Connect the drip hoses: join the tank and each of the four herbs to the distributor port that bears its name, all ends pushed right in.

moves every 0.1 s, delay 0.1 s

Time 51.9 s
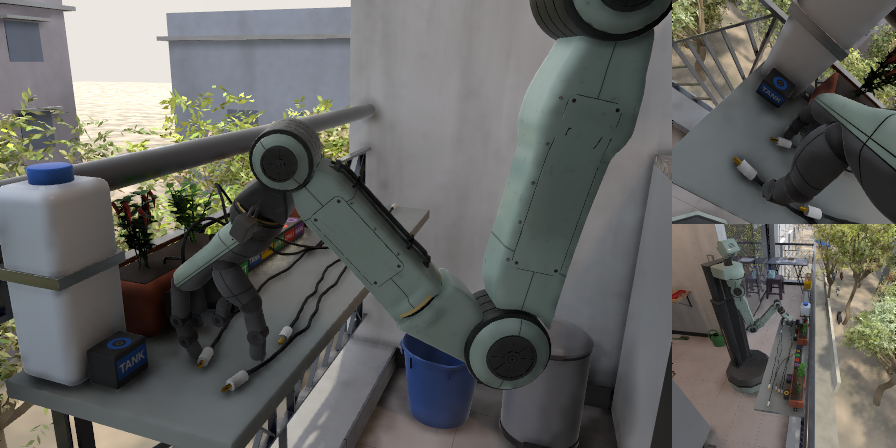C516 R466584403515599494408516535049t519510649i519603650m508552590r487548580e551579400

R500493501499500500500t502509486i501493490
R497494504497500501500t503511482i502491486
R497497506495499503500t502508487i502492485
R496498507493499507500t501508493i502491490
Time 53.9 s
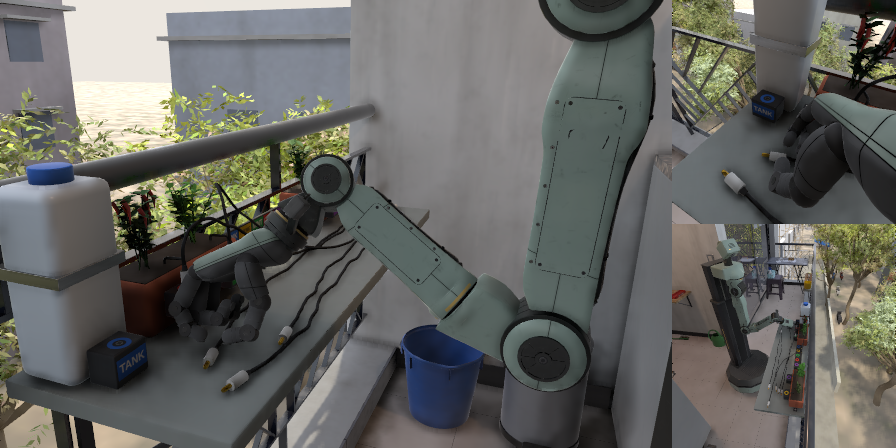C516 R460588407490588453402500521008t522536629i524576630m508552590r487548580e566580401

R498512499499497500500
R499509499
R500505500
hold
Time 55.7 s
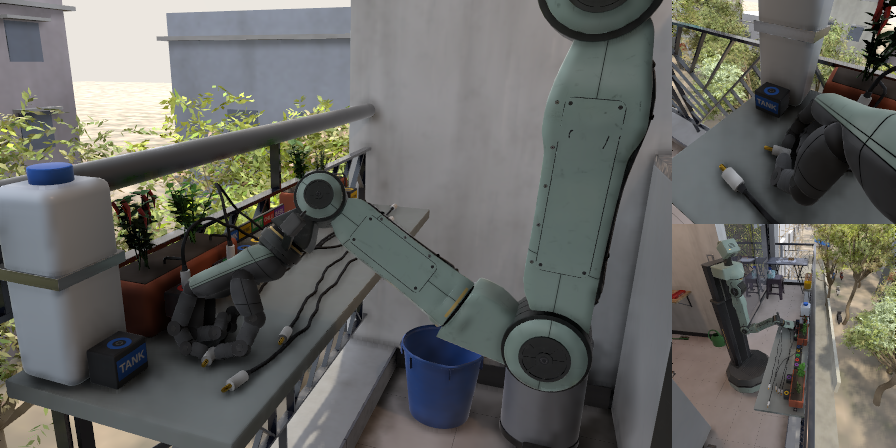C516 R460592407491587452402500519000t523542627i525568629m508552584r487548574e566580401

R500499500m500500496r500501497
R500494500502499500500t501507497m500500496r500501497
R499489499504497499500t501509497i501492497m500501497r500501497
R498488499508494499500
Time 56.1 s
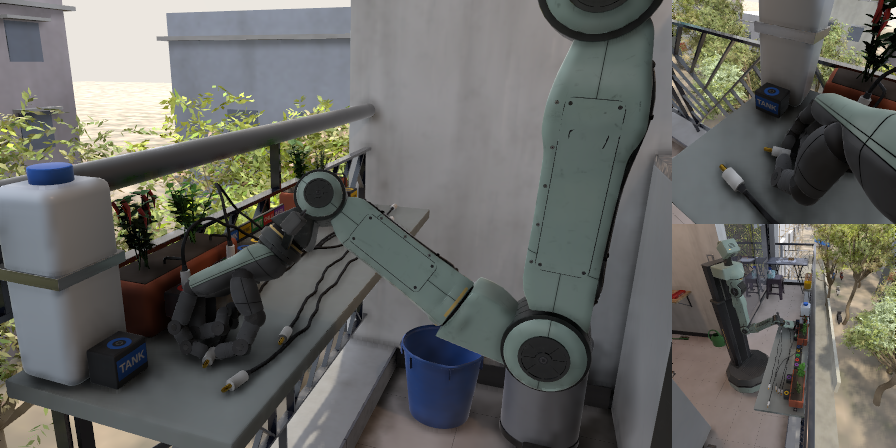C516 R460591407492588453402500518000t522542628i525568630m508552578r487549570e566580401

R498490499512491499500t501510496i502491496m500502498r500501498
R497489498515490499500i502491495r500502499
R496488496516490499500t501512494i502489494
R495487496516490500500t502513494i502488494
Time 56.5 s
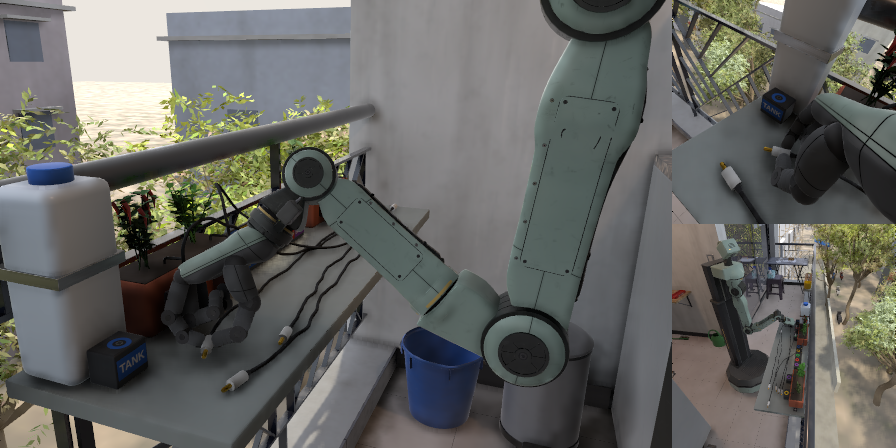C516 R459586407498595468400500507000t523542629i525568631m508554576r486551568e559580403

R494487496515490500500t502514493i502487493
R493488495515489501500i503486493
R492488494515489502500t502515492i503486492
R492489493515490503500
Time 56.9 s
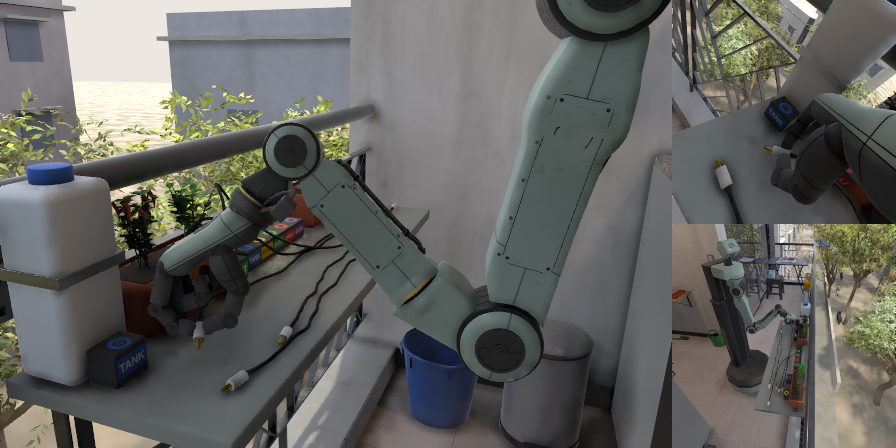C516 R457581406500600491400499491000t523542629i525568631m508554576r486552567e551579404

R492489493515490503500t502514493i500487493
R492490493515490504500t501509495i499491495m500500499r500500499
R491491493515490504500t501509496
R491491492515490505500i500492495
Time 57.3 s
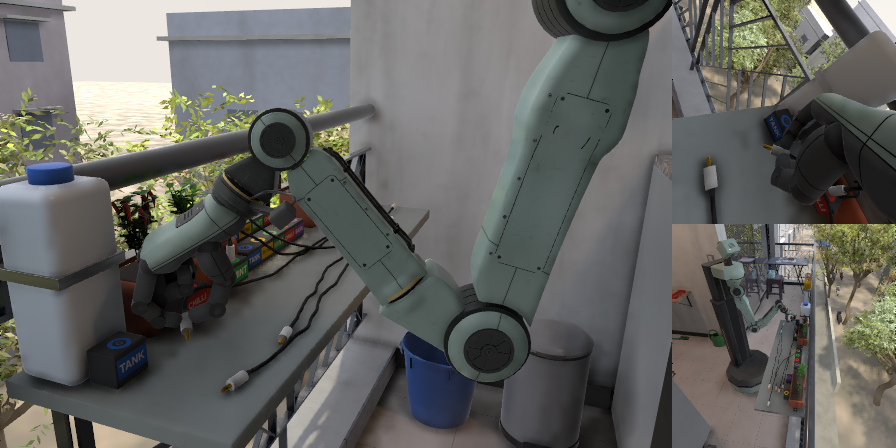C516 R453576404495599514403498475000t523542629i526568631m508554575r486552567e546578402

R490492492514490506500m500500501
R490493493514490506500
R490493493514490507500
R489493493513490508500
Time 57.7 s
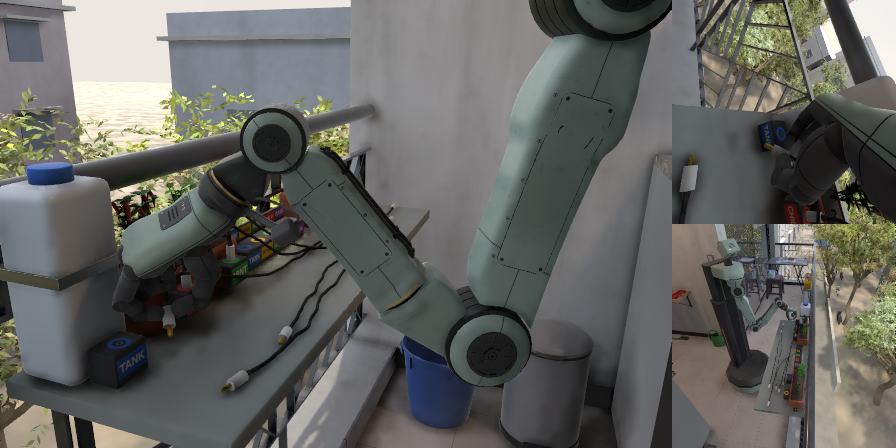C516 R448572402483592534408498460000t523542629i524568631m508554575r487552567e545578399

R489495494513490508500
R489497495513490508500
R488497495513490509500i502491495r500500501
R489498496512491510500
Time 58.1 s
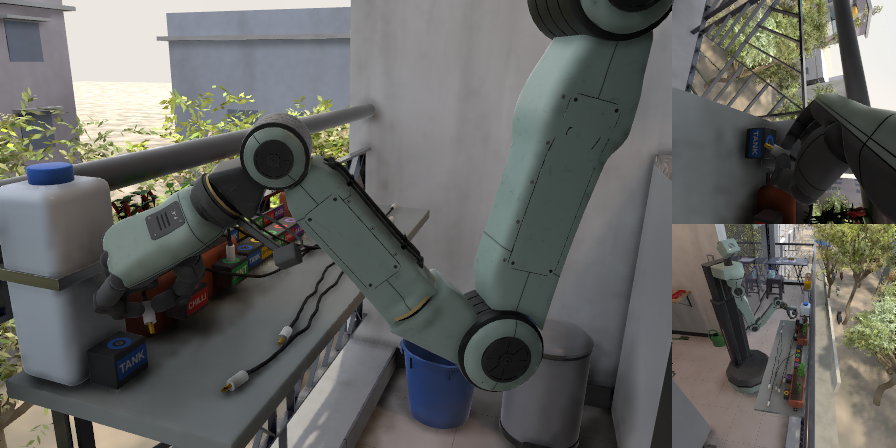C516 R442569399467581548416497446000t523542629i524568631m508554576r487552567e548578398

R491500497512490510500t501511495i502490494
R492501498512490510500t502513494i502488493
R492502499511490511500t502514493i503486492
R493503500510490512500t502516492i503485491
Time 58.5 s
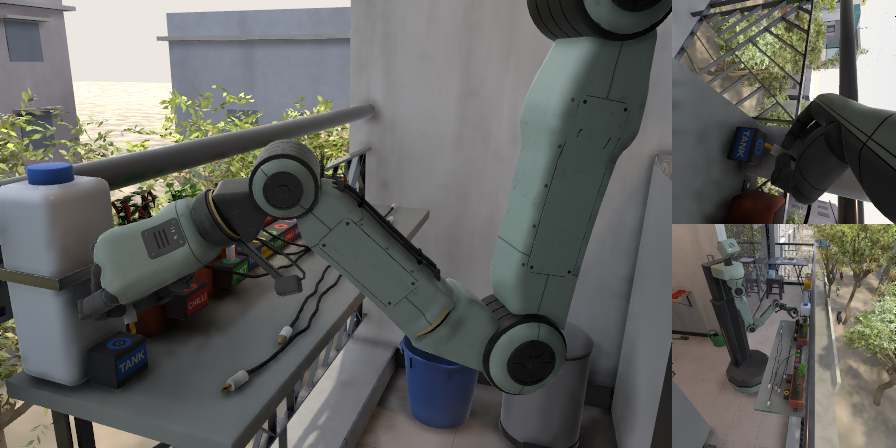C516 R437568398448565556425497434000t523542629i524568631m508554576r486552567e555580398

R494503500510490512500t502517490i502483489
R496502500509491511500t502518489i499482488
R498502500507493509500
R499501500504496505500t503518490
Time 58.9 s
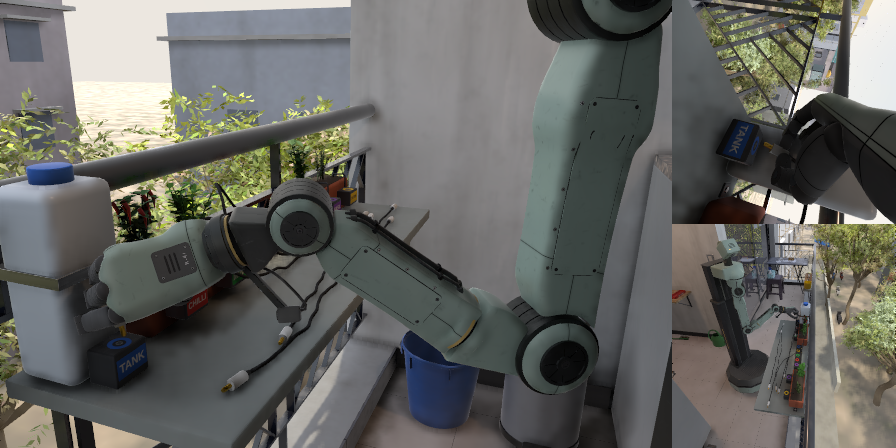C516 R433569398431546556436496423000t523542629i526568631m508554576r486552567e566580400

R499500500501499502500
hold
hold
R501502500503500503500i504483489
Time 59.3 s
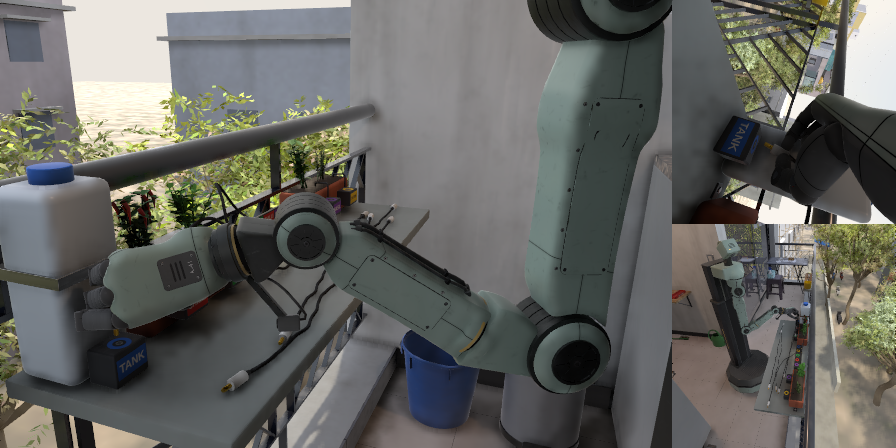C516 R433569398427541555439495421000t523542629i524568631m508554576r486552567e568580400

R501503501506500506500
R500504500508500509500
R500504500509500510500
R501504499508500510500
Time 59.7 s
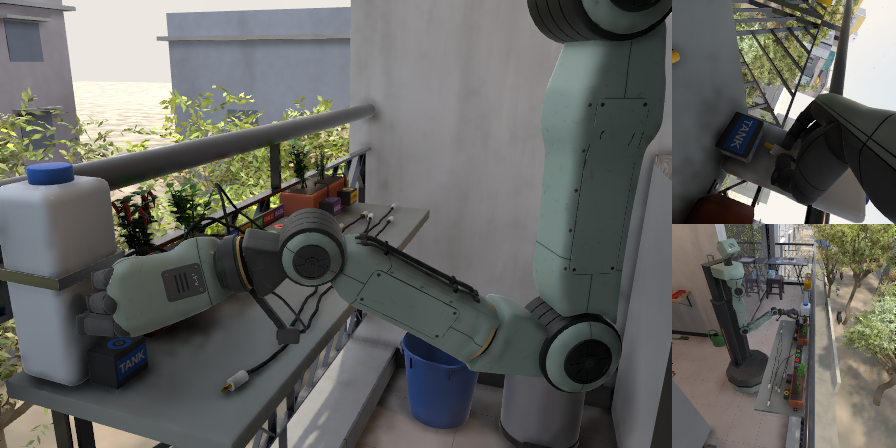C516 R433569398424530558439496421000t523542629i524568631m508554576r486552567e573580401

R501503500506500508500
R500501500504500504500
hold
hold
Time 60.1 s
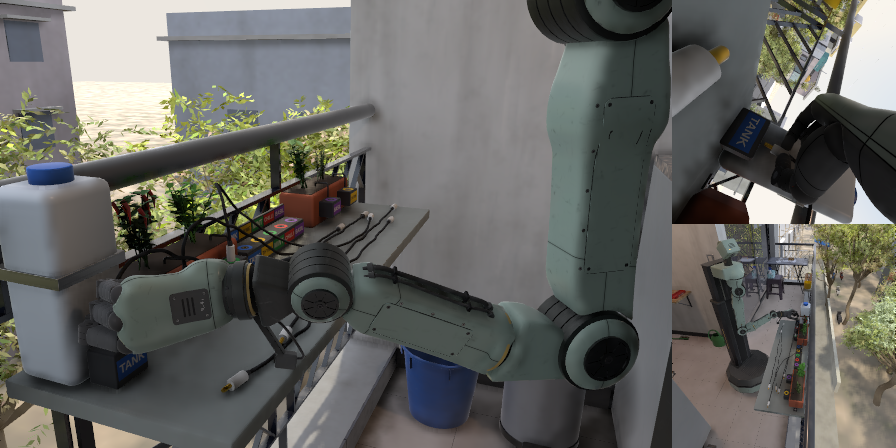C516 R433570398422516560439497421000t523542629i524568631m508554576r486552567e577580401

hold
R501502499501499500500
R502504499
R501505500
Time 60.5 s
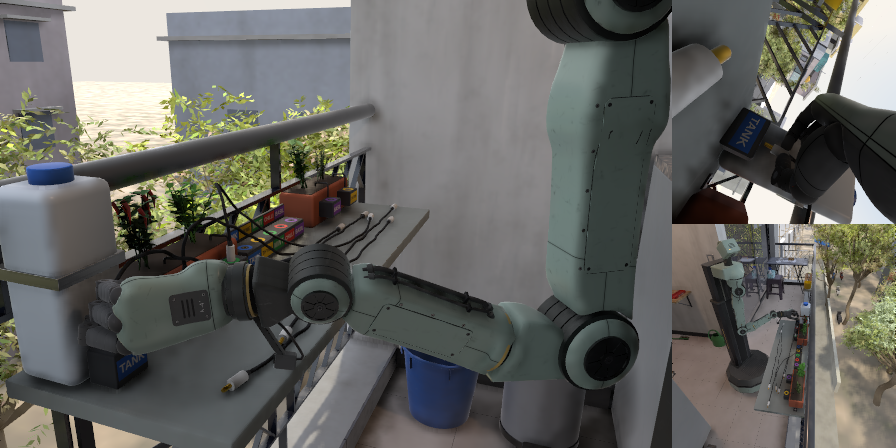C516 R433570398421516560439498420000t523542629i524568631m508554576r486552567e578580401

R500504500t503517491i503484491
R500504500t503512493i503488493m500500499r500500499
R500506500t502508496i501492496
Rt502510495i500489494
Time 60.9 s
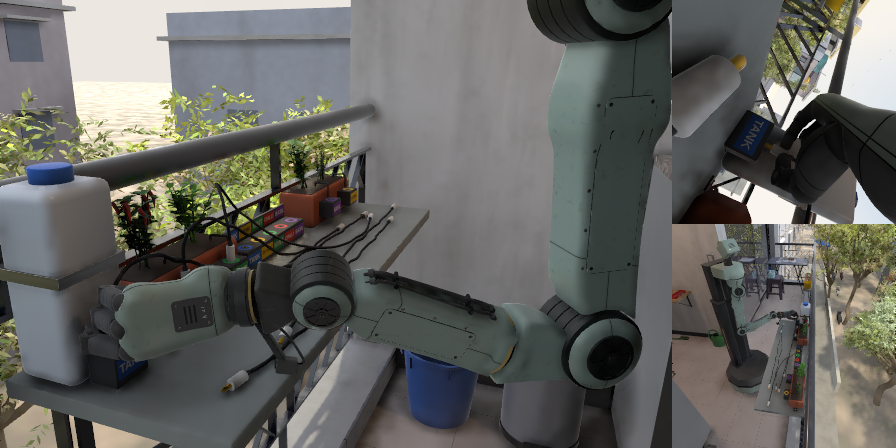C516 R433571398421515559440497420000t523543629i527568632m508554576r486552567e578580401

Rt503513494i501488493
Rt503515492i503487492m500500501
Rt503516491i503485490r500500501
Rt503518490i501483489
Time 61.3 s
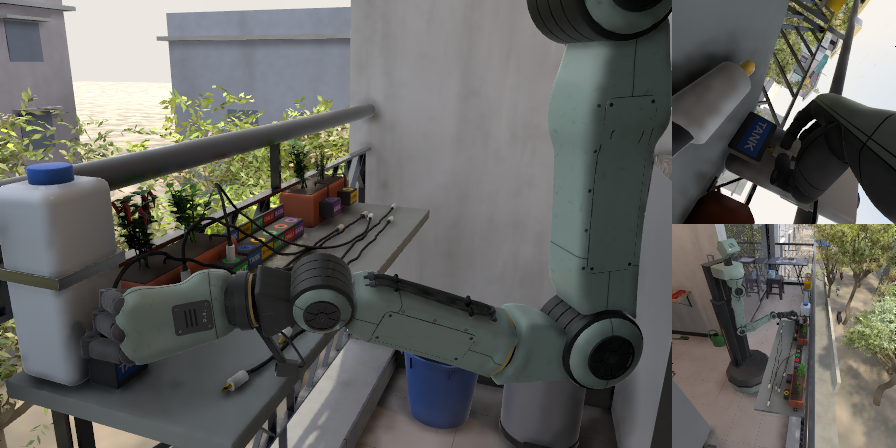C516 R433572398421515559440498420000t524542629i527568632m508554575r487552567e579580401

Ri502482488
Rt502517491i503485491
Rt503518490i504483490
R500502500i503483489
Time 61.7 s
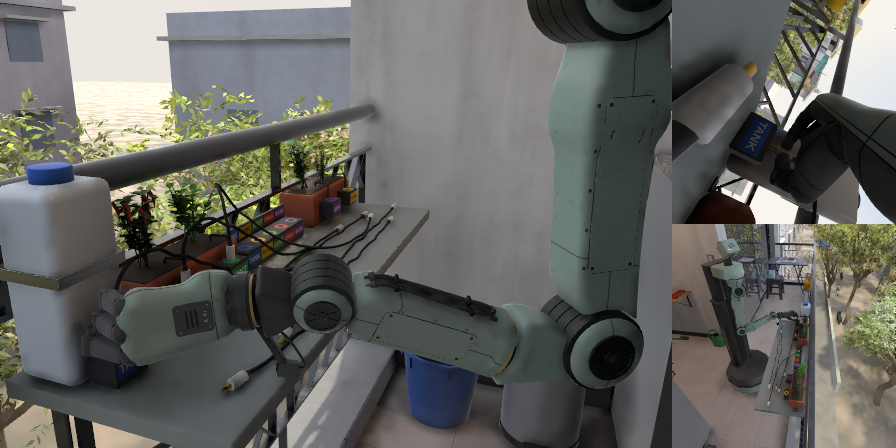C516 R433573398421516559440498420000t524542629i525568631m508554576r486552567e579580402

R500504500498500499500t502516491i502484490
R500505499497498498500t502517491
R500505500498495498500t502518490i503483489
R500505501499493499500
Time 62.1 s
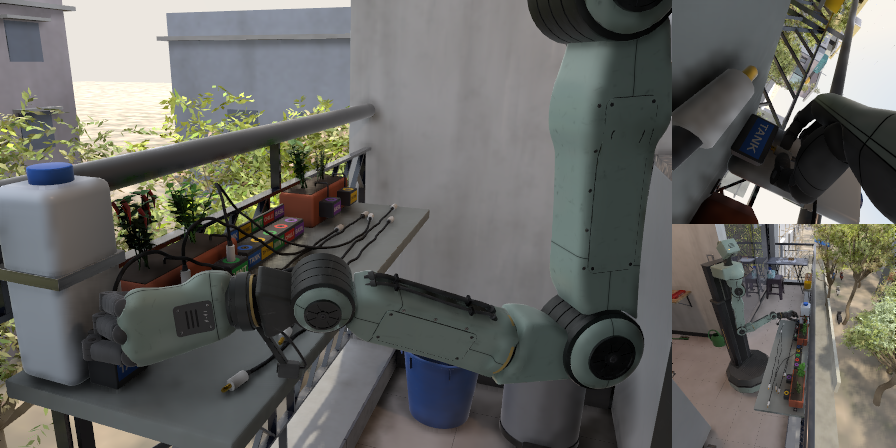C516 R433574398421518558441497420000t524543629i526568631m508554576r486552567e579580401

R500503501500491500500
R500502500500491500500
R500502500500491500500
R500503501500491500500
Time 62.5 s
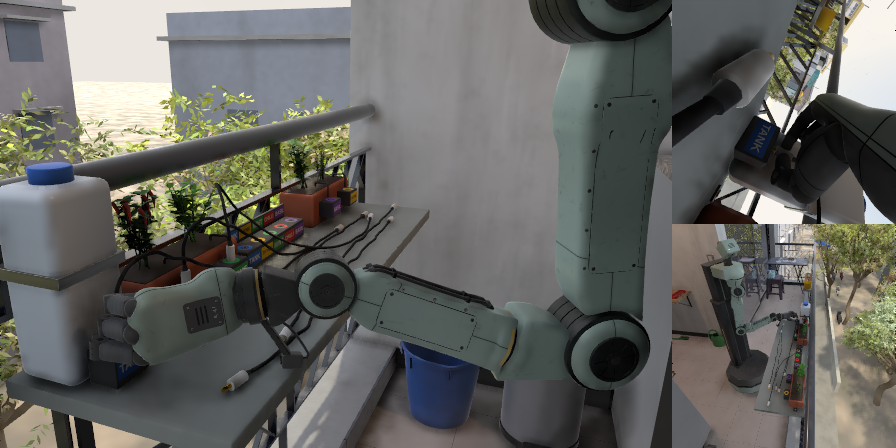C516 R434575398414519547452497412000t523543629i524568631m508554576r486552567e580580400

R500502500500492500500
hold
hold
hold
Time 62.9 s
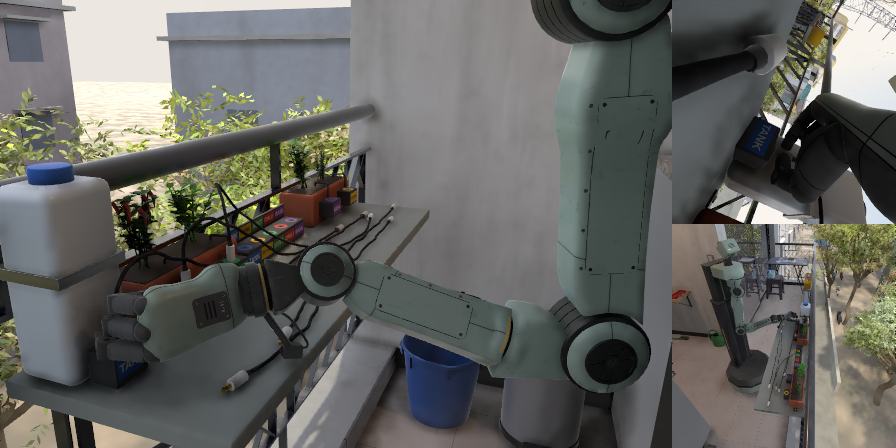C516 R434575398410519539460497408000t523543629i524568631m508554576r486552567e580580399

hold
R499502500500500498500
R500502500500500497500
R500503499500504497500
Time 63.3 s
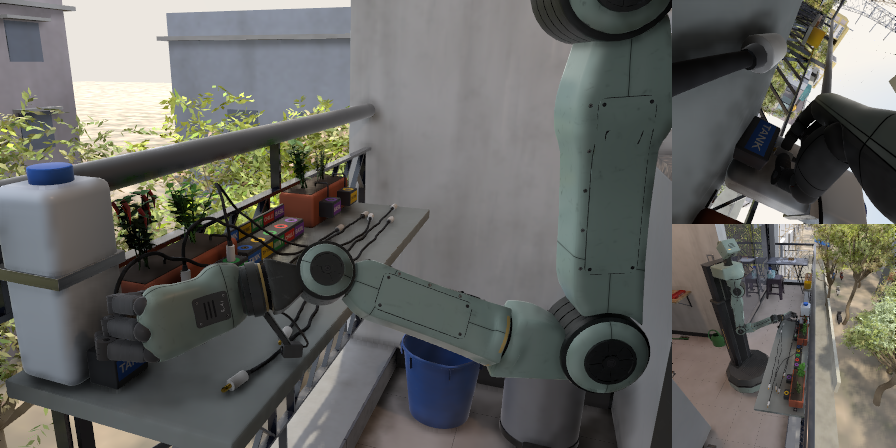C516 R433575398410520539460497408000t523543629i524568631m508554576r486552567e579580399

R499504499500508499500
R499504499500510500500
R500504498500510499500
R500504498500510499500
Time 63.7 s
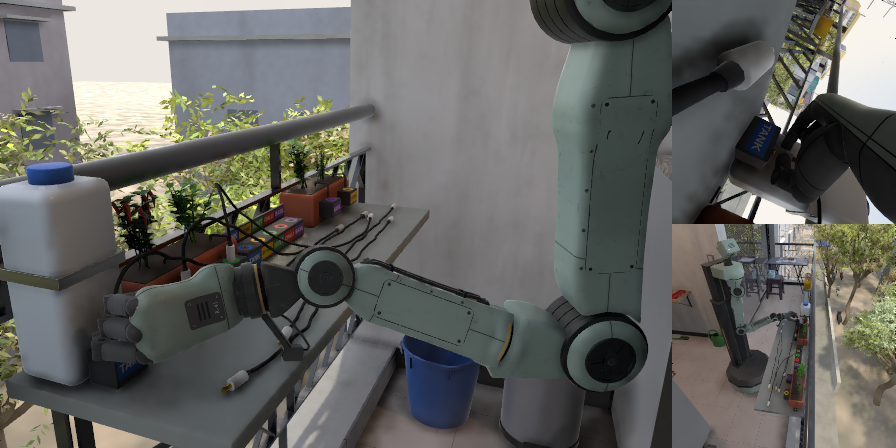C516 R433575398414521547451498413000t523543629i524568631m508554576r486552567e579580400

R499504499500509500500
R499504499500507500500
R500504499500504500500
hold
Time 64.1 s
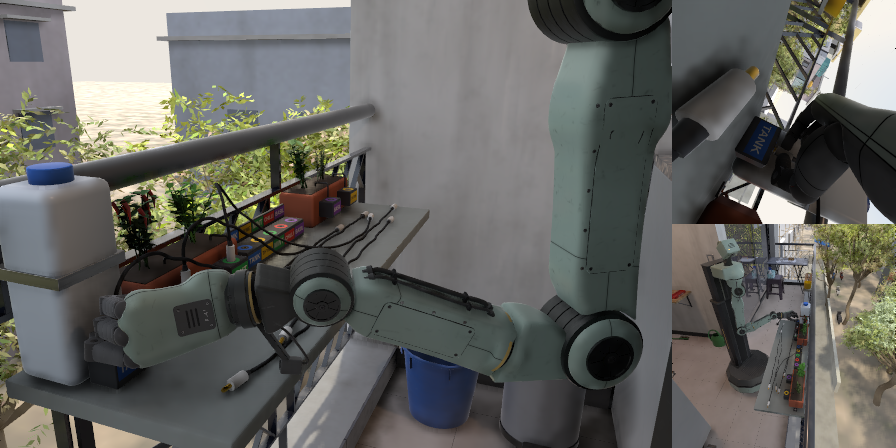C516 R434575398422521558440498420000t523543629i524568631m508554576r486552567e578580401

hold
R500503500t503515492i503486491
R500502500t501506497i501494497
R499499500t500499500i500500501
R499496501i500501500
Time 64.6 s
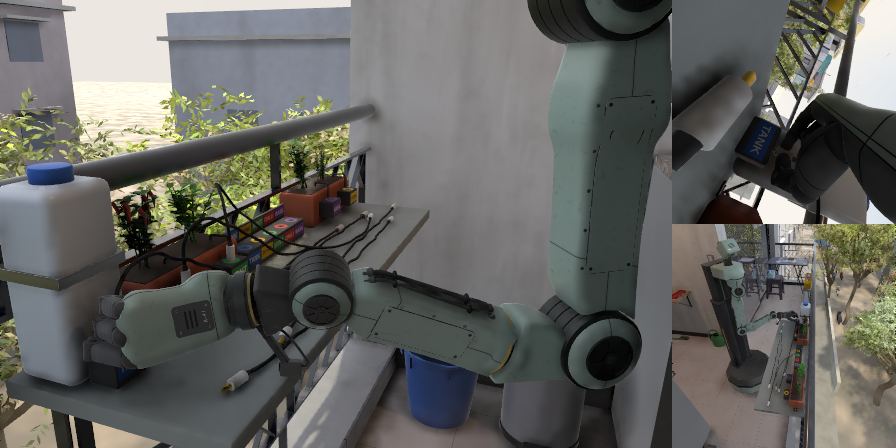C516 R434575398422521559440498420000t523542629i524568631m508554576r486552567e578580401

R498490502t500499500
R497485503501500500500t499506498i501494497m500498513r500496512
R498487503t501514493i503486492m500498510r500497509
R499492502501500499500t501517492i503484491m500500503r500499502
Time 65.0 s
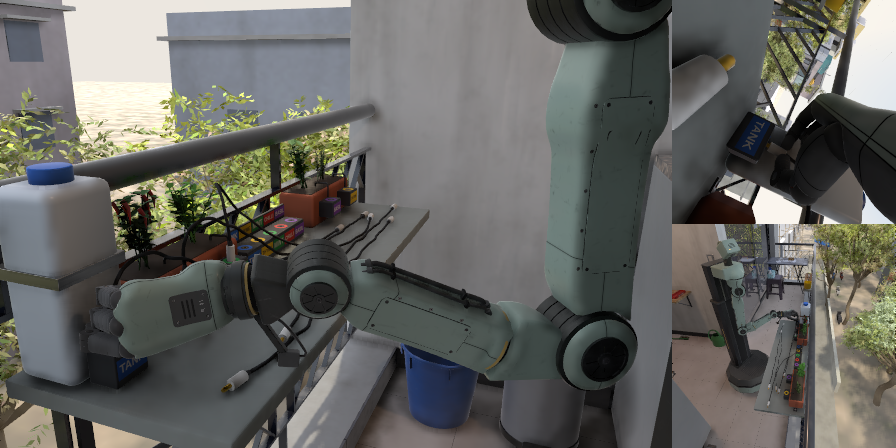C516 R433571399422521559440499420000t523541629i524568631m508553579r487550570e576580401

Rm500500496
Rt501514493i502485491
R501500500i501484490m500500496r500501497
R501502500t502515492i503483490r500501497
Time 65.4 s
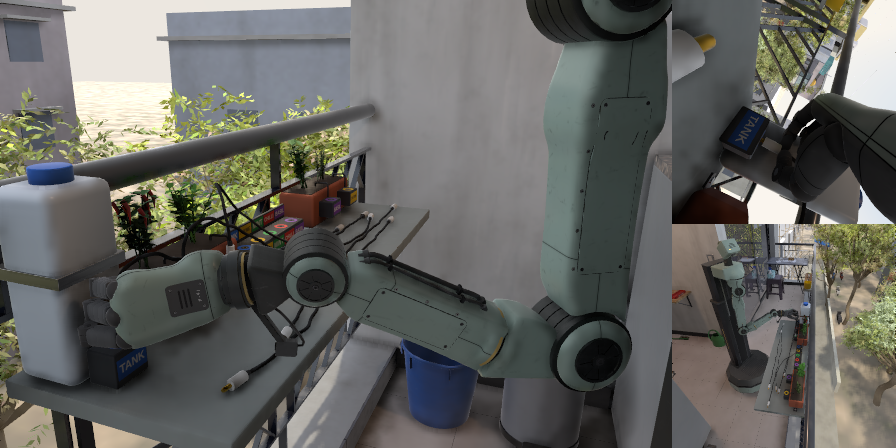C516 R432570399422522559440500420000t523547628i526566631m508552582r487549573e575580401

R500504500m500501498
R500508500t502516491i503482489
R500512500t503517490i504482488
R501516500t503518489i504481487
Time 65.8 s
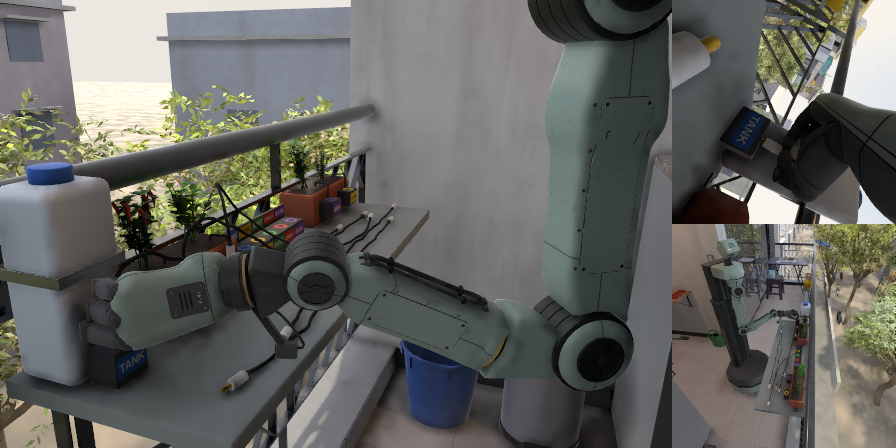C516 R432570399422520559440499420000t522547628i525565631m508553579r487550570e576580401

R501519500500496498500r500500501
R501521501500492497500t504519489i505479486m500500501
R500520502500491498500t504519489
R499523502500490497500i505478485
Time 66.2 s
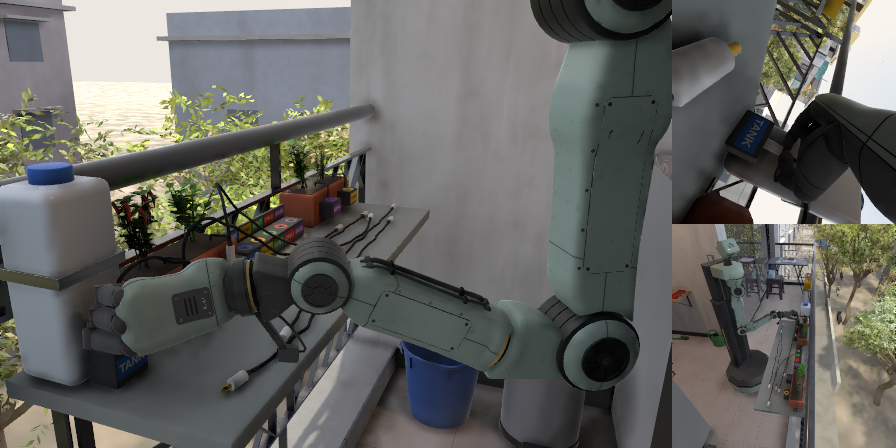C516 R433572399418520554444499417000t521547628i525566631m508553579r487550570e577580401

R499525502501490497500t505520488
R499527502501490497500
R499527502501492496500t505521488i505477484
R499527501501495496500
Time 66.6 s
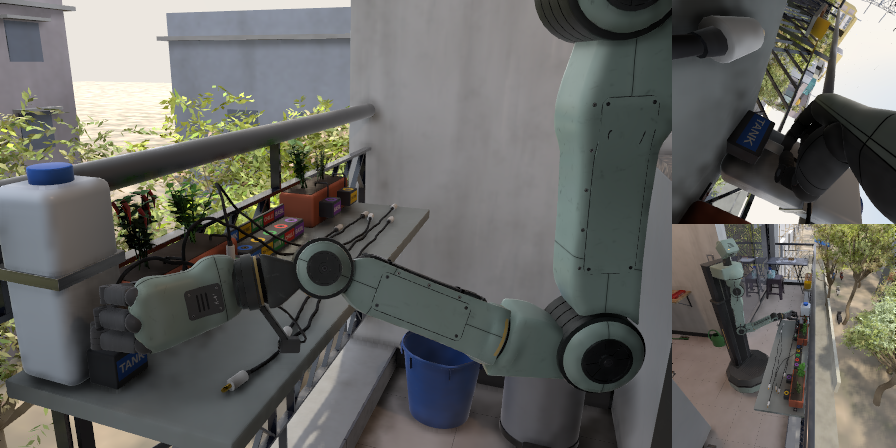C516 R433572398411519542457498410000t520547627i524566632m508553579r487550571e578580400

Rt506521487i506475483m500500499r500500499
hold
Rt506522487i506474482
R498521500
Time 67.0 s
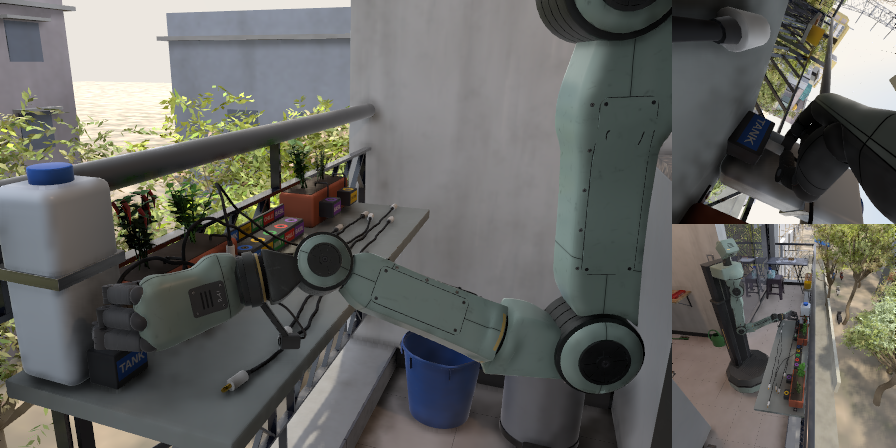C516 R433572398410519539460497409000t520548627i524567632m508553579r487550570e577580399

R499512500t506522486m500501498r500501499
R500504500t506521487i506476483r500501498
R500498500t505519488i505477484m500501498
R500496500t505518489i505478485
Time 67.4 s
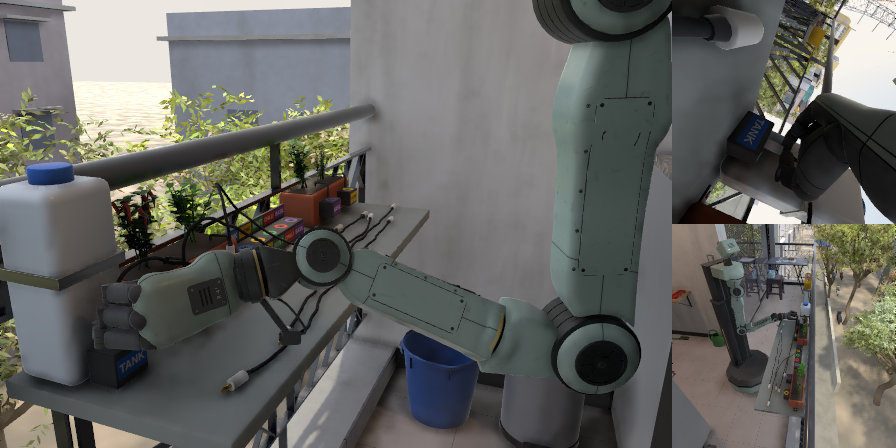C516 R433572398410522539460499408000t520548627i524567632m508554577r487551569e577580399

R500496501t505518490i505479486
Rt504515491i504481488m500500501
Rt503506496i502492493m500499505r500499505
Rt502494500i500505498m500498510r500499506
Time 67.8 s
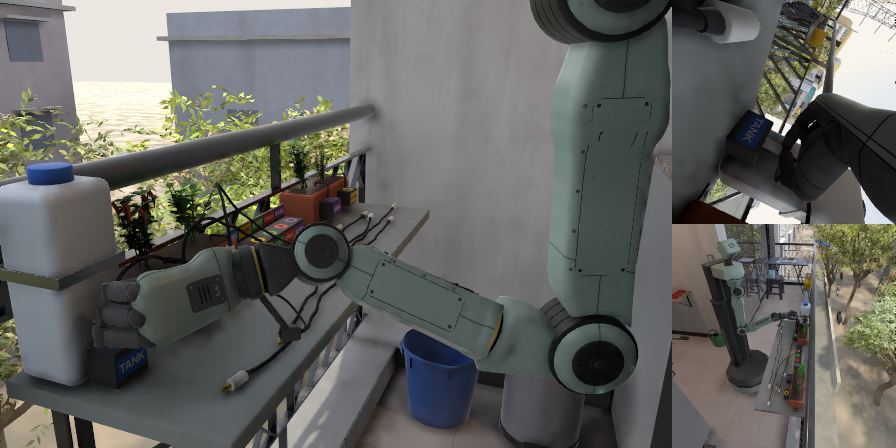C516 R433571398410522539460500408000t520547627i525566632m508554576r487551568e577580399

Rt501490501i499510499m500500508r500497509
R501499500t499489502i498510501m500500507r500498508
Rt500494502i499506501m500499504
Ri500501500m499500502
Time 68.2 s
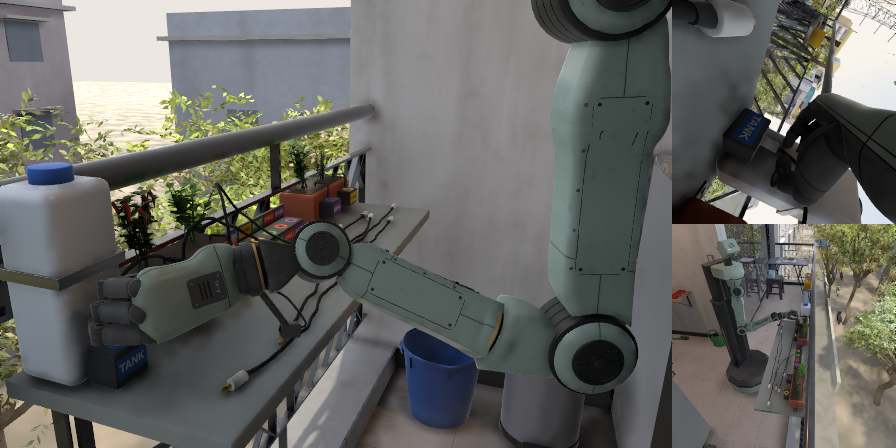C516 R433570399410521539460500408006t522538628i524575630m508553586r487548578e576580399

Rm499500501
Rm500500501
Rt500501499
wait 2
R513498498t500499500i500501500
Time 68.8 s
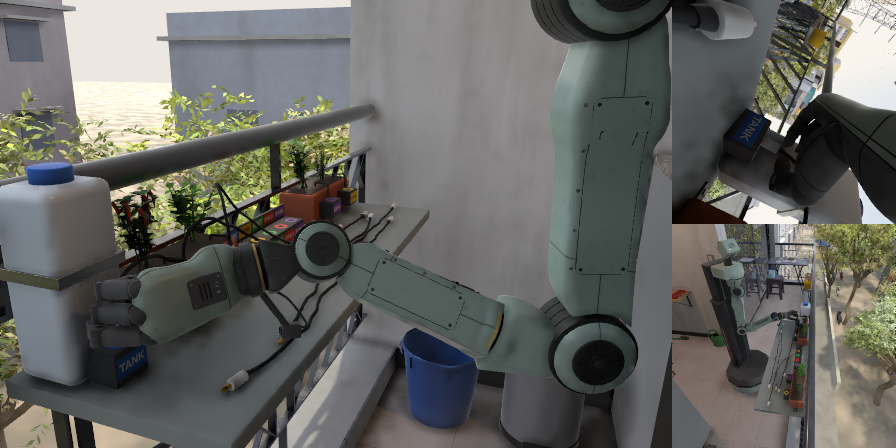C516 R433570398410522539460500408008t522537629i524576631m508552589r487548580e576580399

R526495498499502499500t500497500i500502500
R534490507498506497500t500494500i499505500
R534486520498509495500t500491502i499508500
R527486531497510495500t500493501
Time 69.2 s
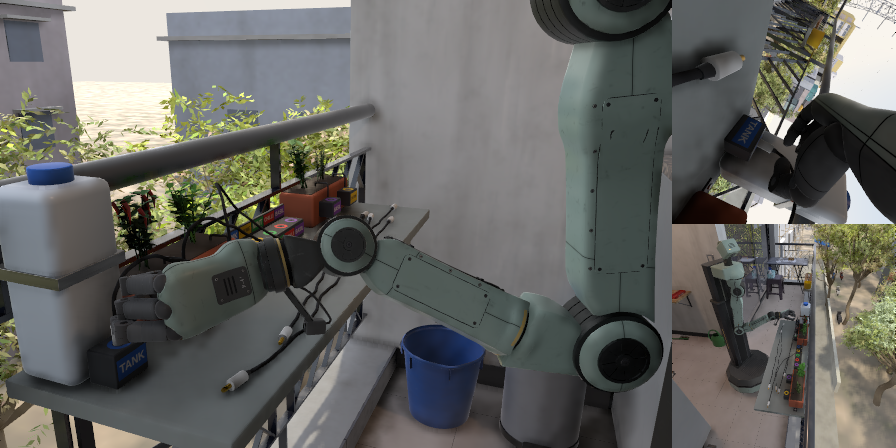C516 R442568399412524542457500410012t522534628i524578631m508552590r487548580e585579399

R514491524498507496500t500496500
R504497510t500499499
R500500502500501500500
hold
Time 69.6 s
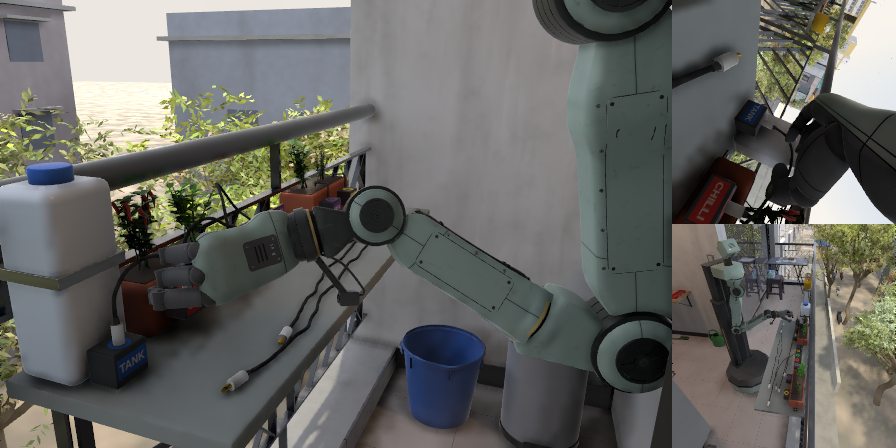C516 R450564408418530549449500414021t522528629i523585631m508552590r487548580e589578397

hold
R502502503498495497500t500504500i500496500
R503504506497489494500t500505500i500495500
R506501515496489492500i500495500
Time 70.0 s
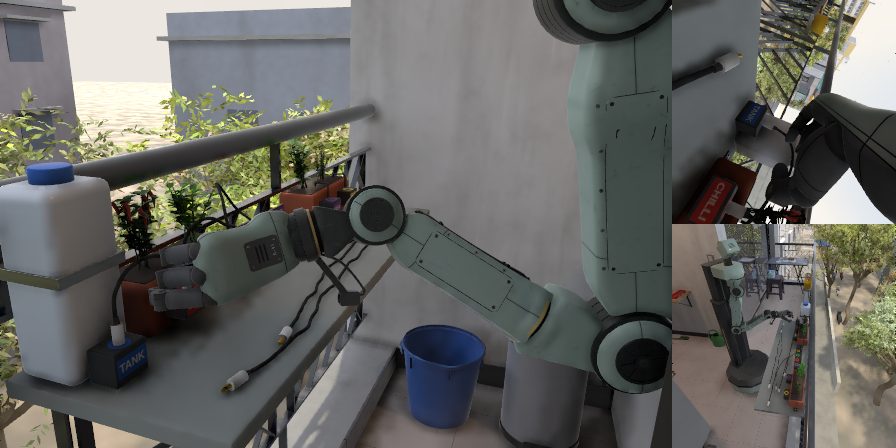C516 R451565409417532546451499413020t522528629i523584631m508552590r487548580e588578396

R511499523495491491500i501495500
R514497529495493490500t500502500
R516496534496495490500t500502500
R517496538497496490500t500503500
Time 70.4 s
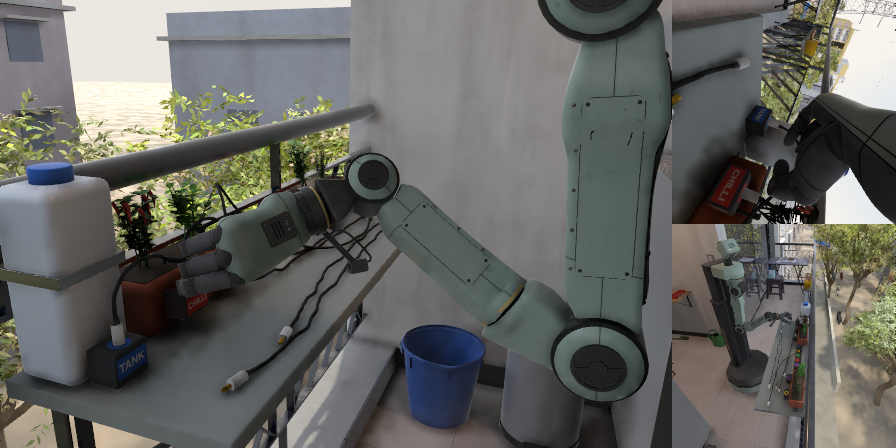C516 R455565417416545531464499407012t522533629i524577631m508552590r487548580e577580395

R519496543497499490500t500501499i500497499m500500499r500500499
R521496547497503491500t500499500i499500500m500501500r500501500
R522497549497507493500t499500500i500501500r500501500
R521497550497511495500t500501500m500500501r500500501
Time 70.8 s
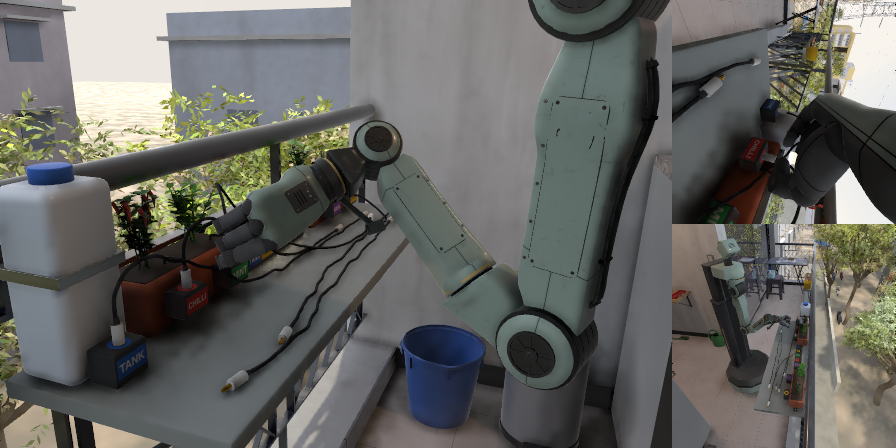C516 R464564434422557527466498406010t522535628i524575630m508552589r487548579e565580402

R519497548498514495500r500499500
R518498545499516496500
R517499543498517497500
R515499540498518497500
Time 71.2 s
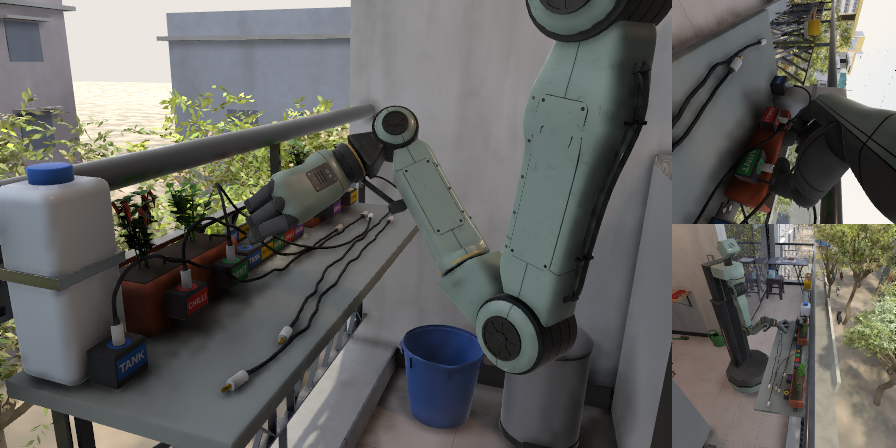C516 R472563456432562538449497414010t522536628i524577630m508552590r487548580e562580408

R514499539498518497500
R514499540498517498500
R514500541498517498500
R515500542498517498500
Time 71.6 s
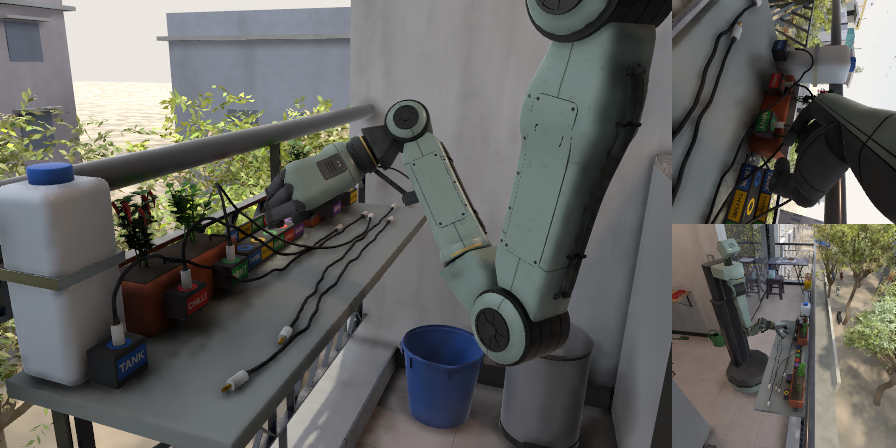C516 R479563474445567551429496429009t522536628i524577630m508552590r487548580e561579412

R515500542497516498500
R514501543496516497500
R513501543496516497500
R512502542496516498500
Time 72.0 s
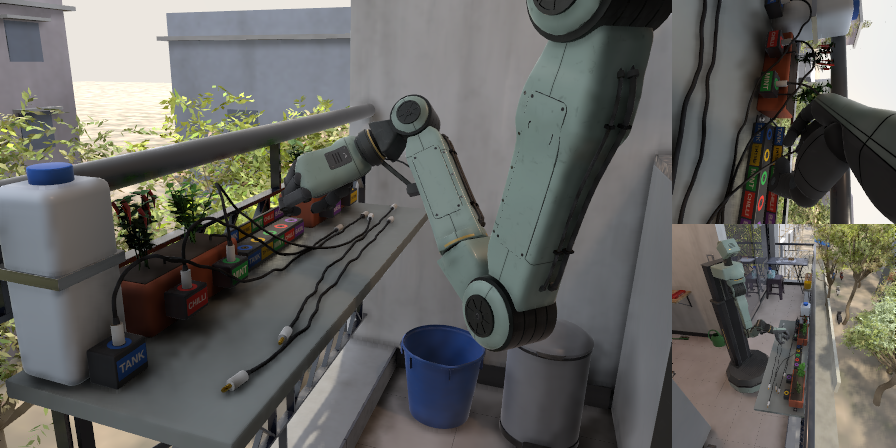C516 R486563492461571558414496449009t522536628i524577630m508552590r487548580e559578420

R512502541495516499500
R511503540495516499500
R511505540495516499500
R510508541495515499500
